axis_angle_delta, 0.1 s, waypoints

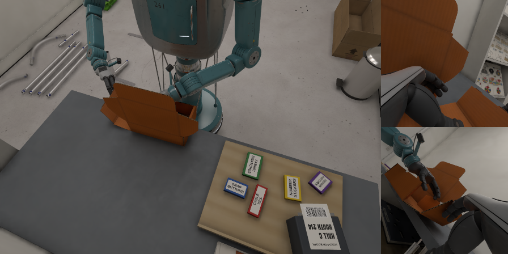R 399 -179 785, 51 50 -70, 49 50 72, 70, tips 15 4 124, 21 89 125, 4 90 125. L 452 -32 837, 11 -88 -46, -98 -3 -18, 61, tips 16 -8 125, 21 -84 126, 4 -85 125. Base. Camera 855 351 1499, -49 -20 -85, -34 94 -3

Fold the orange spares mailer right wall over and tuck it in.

right position: 0.2 1.0 1.7; rotation: -0.35 0.31 0.88 9.7; gripper: 7.0; thumb: 0.0 0.0 0.0; index: 0.0 0.0 0.0; middle: 0.0 0.0 0.0
left position: 0.0 0.1 -0.5; rotation: 0.65 -0.73 -0.20 0.4; gripper: 6.1; thumb: -1.0 -0.1 -0.1; index: 0.0 0.0 0.0; middle: -0.1 0.0 0.0
